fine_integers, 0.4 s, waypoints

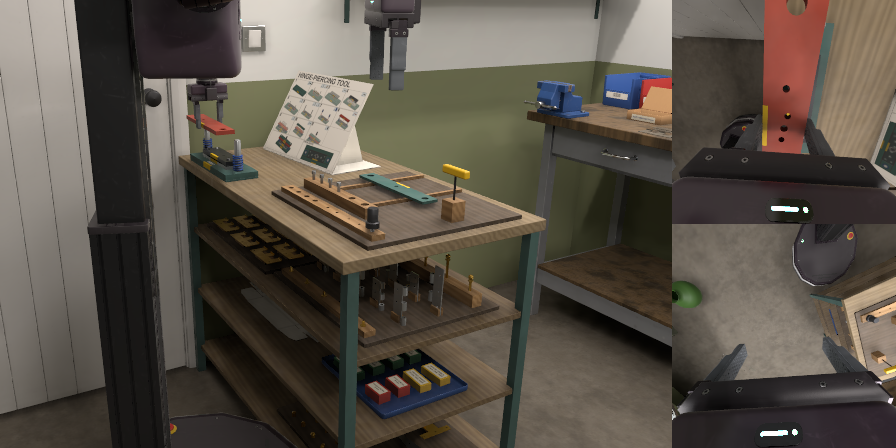R 337 -369 1236, 0 0 -100, 0 100 0, 110. L 65 723 964, 1 -1 -100, 95 30 0, 56. Base. Camera 80 -1381 1361, 17 93 -33, 98 -17 1
33651,-36938,123585,-69,31415,38,10964,6494,72259,96421,18475,25278,-28,5596,0,0,0

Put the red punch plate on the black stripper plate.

33631,-37096,123533,-67,31416,56,10964,4962,74121,95699,17911,25801,-7,4590,4,1,-2
